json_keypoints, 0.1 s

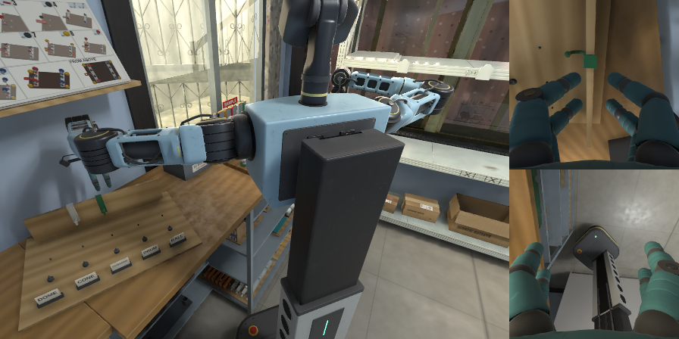R 346 -299 272, 0 0 -100, -68 -73 0, 112, tips 19 -66 131, 19 66 131, -19 66 131, -19 -66 131. L 445 604 157, 0 0 -100, 96 29 0, 29, tips 19 23 131, 19 -23 131, -19 -23 131, -19 23 131. Base. Camera -459 335 676, 80 -29 -52, -34 -94 0
{"right": {"points": [346.3, -299.2, 391.6, 391.3, -251.1, 271.6, 301.2, -347.2, 271.6], "thumb": [18.6, -65.9, 131.1], "index": [18.6, 65.8, 131.2], "middle": [-18.6, 65.7, 131.2], "ring": [-18.6, -65.8, 131.2]}, "left": {"points": [445.8, 604.7, 277.1, 469.0, 611.4, 157.0, 421.8, 597.0, 157.2], "thumb": [19.0, 22.8, 131.1], "index": [18.6, -22.8, 130.9], "middle": [-18.6, -22.7, 131.0], "ring": [-18.6, 22.8, 131.0]}, "base": [0.0, 0.0, 0.000]}

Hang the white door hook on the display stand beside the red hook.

{"right": {"points": [347.4, -299.2, 391.2, 392.3, -251.1, 271.2, 302.2, -347.1, 271.2], "index": [18.6, 65.7, 131.2], "ring": [-18.6, -65.7, 131.2]}, "left": {"points": [446.8, 604.6, 276.7, 470.0, 611.4, 156.6, 422.8, 597.0, 156.8], "index": [18.6, -23.1, 131.1], "middle": [-18.6, -23.2, 131.0], "ring": [-18.6, 23.3, 131.0]}, "base": [-25.7, 39.9, -0.015]}
